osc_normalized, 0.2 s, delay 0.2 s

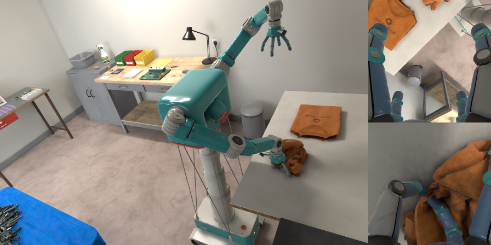R 423 70 808, 9 11 -99, 63 76 14, 0, tips 0 -9 118, 90 0 114, 0 4 114, -89 0 115. L 359 330 1433, 0 -1 -100, 0 -100 1, 126, tips 0 73 123, 73 0 123, 0 -73 123, -73 0 123. Base. Camera 759 -1075 2000, -54 65 -54, 84 50 -23

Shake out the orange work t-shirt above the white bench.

[0.000, 0.000, 0.000, 0.000, 0.000, 0.000, 1.00, 0.000, -0.023, 0.019, -0.023, 0.000, 0.010, 0.000, 0.042, 0.026, 0.022, 0.000, 0.008, 0.000, 0.000, 0.000, 0.000, 0.000, 0.000, -1.00, 0.000, 0.000, 0.000, 0.000, 0.000, 0.000, 0.000, 0.000, 0.000, 0.000, 0.000, 0.000, 0.000, 0.000, 0.000]
